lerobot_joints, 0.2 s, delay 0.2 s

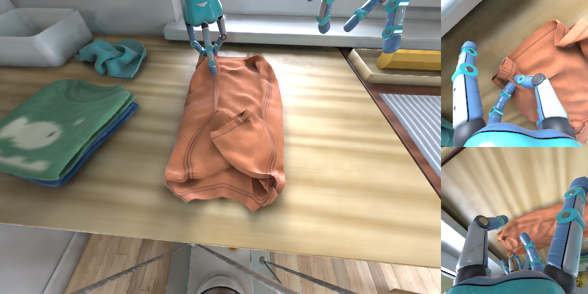R joints 74 54 -69 105 85 -83 -40, 462 -195 137, 4 6 -100, -26 96 5, 34, tips 0 -23 123, 95 0 110, 0 24 123, -93 0 111. L joints 81 10 -82 39 -88 66 -41, 586 28 32, 7 -14 -99, 11 -98 15, 0, tips 0 8 121, 78 0 121, 0 -5 119, -76 0 122. Torso joints 400. Base. Head 0 56. Camera 148 0 239, 56 0 -83, 0 -100 0
{"right_j1.pos": 73.8, "right_j2.pos": 54.4, "right_j3.pos": -69.3, "right_j4.pos": 105.0, "right_j5.pos": 84.8, "right_j6.pos": -82.6, "right_j7.pos": -40.0, "right_grip.pos": 27, "right_thumb_x.pos": 0.0, "right_thumb_y.pos": -23.4, "right_thumb_z.pos": 123.2, "right_index_x.pos": 95.1, "right_index_y.pos": 0.0, "right_index_z.pos": 109.6, "right_middle_x.pos": 0.0, "right_middle_y.pos": 23.6, "right_middle_z.pos": 123.3, "right_ring_x.pos": -93.3, "right_ring_y.pos": 0.0, "right_ring_z.pos": 111.1, "left_j1.pos": 81.2, "left_j2.pos": 10.4, "left_j3.pos": -82.4, "left_j4.pos": 38.5, "left_j5.pos": -88.1, "left_j6.pos": 66.5, "left_j7.pos": -40.9, "left_grip.pos": 0, "left_thumb_x.pos": 0.0, "left_thumb_y.pos": 8.2, "left_thumb_z.pos": 120.5, "left_index_x.pos": 77.9, "left_index_y.pos": 0.0, "left_index_z.pos": 121.2, "left_middle_x.pos": 0.0, "left_middle_y.pos": -4.8, "left_middle_z.pos": 118.5, "left_ring_x.pos": -75.6, "left_ring_y.pos": 0.0, "left_ring_z.pos": 122.0, "t1.pos": 400.1, "forward.pos": 0.0, "left.pos": 0.0, "turn_left.pos": 0.0, "pan.pos": 0.1, "tilt.pos": 56.1}

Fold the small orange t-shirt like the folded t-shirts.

{"right_j1.pos": 73.7, "right_j2.pos": 54.3, "right_j3.pos": -69.3, "right_j4.pos": 104.8, "right_j5.pos": 84.9, "right_j6.pos": -82.7, "right_j7.pos": -40.1, "right_grip.pos": 27, "right_thumb_x.pos": 0.0, "right_thumb_y.pos": -23.4, "right_thumb_z.pos": 123.2, "right_index_x.pos": 95.8, "right_index_y.pos": 0.0, "right_index_z.pos": 109.2, "right_middle_x.pos": 0.0, "right_middle_y.pos": 22.9, "right_middle_z.pos": 123.2, "right_ring_x.pos": -96.5, "right_ring_y.pos": 0.0, "right_ring_z.pos": 108.0, "left_j1.pos": 81.4, "left_j2.pos": 10.4, "left_j3.pos": -82.5, "left_j4.pos": 39.0, "left_j5.pos": -88.3, "left_j6.pos": 66.2, "left_j7.pos": -40.7, "left_grip.pos": 0, "left_thumb_x.pos": 0.0, "left_thumb_y.pos": -16.0, "left_thumb_z.pos": 100.5, "left_index_x.pos": 77.5, "left_index_y.pos": 0.0, "left_index_z.pos": 121.4, "left_middle_x.pos": 0.0, "left_middle_y.pos": 25.1, "left_middle_z.pos": 88.6, "left_ring_x.pos": -75.5, "left_ring_y.pos": 0.0, "left_ring_z.pos": 122.1, "t1.pos": 400.2, "forward.pos": 0.0, "left.pos": 0.0, "turn_left.pos": 0.0, "pan.pos": 0.1, "tilt.pos": 56.0}
